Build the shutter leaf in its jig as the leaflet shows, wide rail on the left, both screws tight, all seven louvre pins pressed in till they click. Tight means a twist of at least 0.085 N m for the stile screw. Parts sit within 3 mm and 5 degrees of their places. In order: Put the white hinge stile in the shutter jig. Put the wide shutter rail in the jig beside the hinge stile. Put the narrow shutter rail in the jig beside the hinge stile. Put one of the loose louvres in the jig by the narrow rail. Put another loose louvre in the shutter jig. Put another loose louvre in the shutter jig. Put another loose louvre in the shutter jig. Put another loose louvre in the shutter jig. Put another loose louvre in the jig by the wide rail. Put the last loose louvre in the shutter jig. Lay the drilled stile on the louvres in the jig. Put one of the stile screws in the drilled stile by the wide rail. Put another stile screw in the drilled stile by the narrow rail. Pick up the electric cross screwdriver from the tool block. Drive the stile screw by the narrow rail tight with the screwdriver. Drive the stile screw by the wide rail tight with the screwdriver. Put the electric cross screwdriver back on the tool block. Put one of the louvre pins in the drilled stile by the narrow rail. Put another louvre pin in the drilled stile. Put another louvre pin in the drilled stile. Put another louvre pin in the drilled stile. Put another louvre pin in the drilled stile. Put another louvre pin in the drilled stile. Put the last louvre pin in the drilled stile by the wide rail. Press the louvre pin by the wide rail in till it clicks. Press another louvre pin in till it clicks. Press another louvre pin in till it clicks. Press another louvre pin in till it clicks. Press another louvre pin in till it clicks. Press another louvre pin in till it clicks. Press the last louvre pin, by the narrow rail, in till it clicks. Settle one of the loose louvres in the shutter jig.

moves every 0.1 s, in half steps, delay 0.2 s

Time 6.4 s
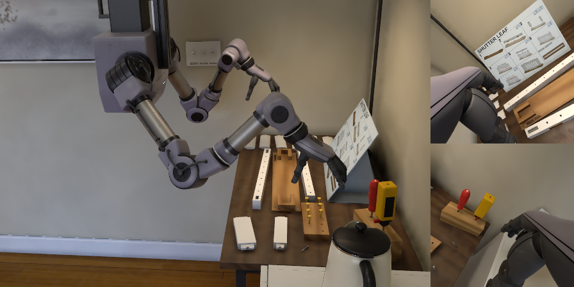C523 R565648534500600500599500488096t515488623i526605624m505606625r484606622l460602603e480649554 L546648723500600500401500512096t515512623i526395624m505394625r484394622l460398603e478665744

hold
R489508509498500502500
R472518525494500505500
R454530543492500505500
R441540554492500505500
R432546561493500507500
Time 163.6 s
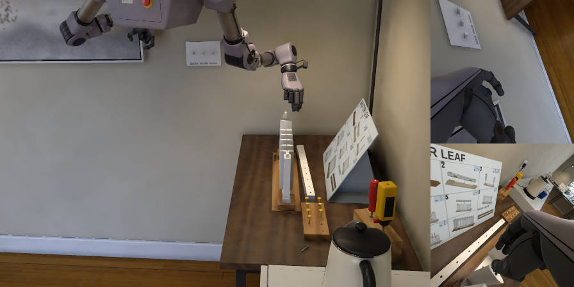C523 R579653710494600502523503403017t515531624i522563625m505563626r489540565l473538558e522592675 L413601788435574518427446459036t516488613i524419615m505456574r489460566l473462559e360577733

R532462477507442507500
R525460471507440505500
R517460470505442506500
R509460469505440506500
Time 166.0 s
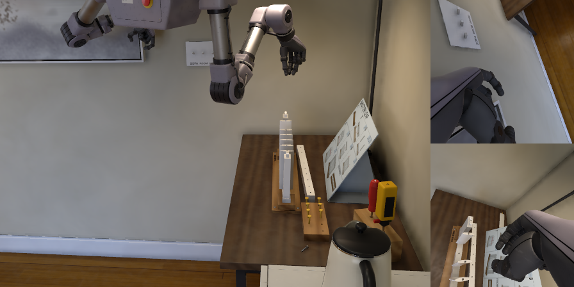C523 R566611681497599487560512579017t515531624i522563625m505563626r489540566l473537559e509610625 L413601788435574518427446458036t516488613i524419615m505456574r489460566l473462559e361578733

B500500497
B500500491
B500500484
B500500477
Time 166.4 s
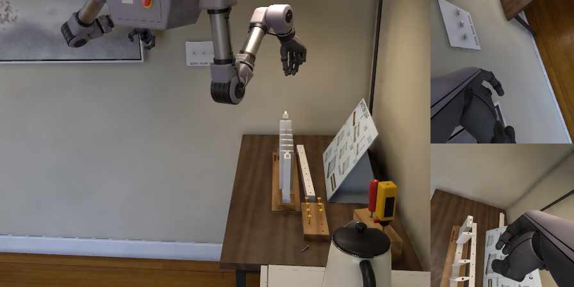C523 R567611681497599487561512579017t515531624i522563625m505563626r489540566l473537559e509610625 L414601788435574518426446459036t516488613i524419615m505456574r489460566l473462559e361578733

B500500470
B500500463
B500500456
R500500500 B500500451
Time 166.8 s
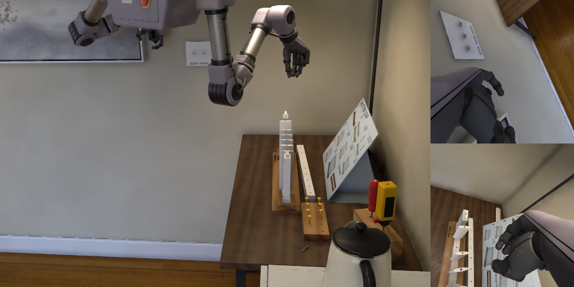C523 R569611672496599488566512574017t515531624i522563625m505563626r489540566l473537559e508610621 L424601791437574523424446465036t516488613i524419615m505456574r489460566l473462559e367578739

B500500445
B500500440
B500500435
B500500431
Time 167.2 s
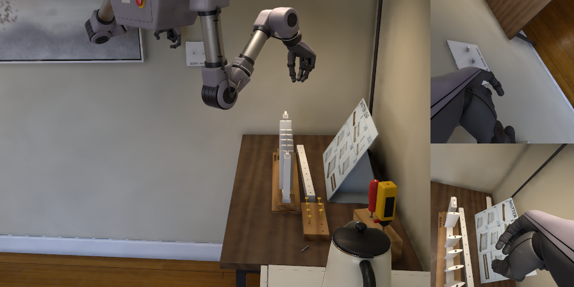C523 R570611654494599489577512563017t515531624i522563625m505563626r489540566l473537559e503610614 L446601793441574532419446477036t516488613i524419615m505456574r489460566l473462559e380578750

B500500426
B500500423
B500500421
B500500418
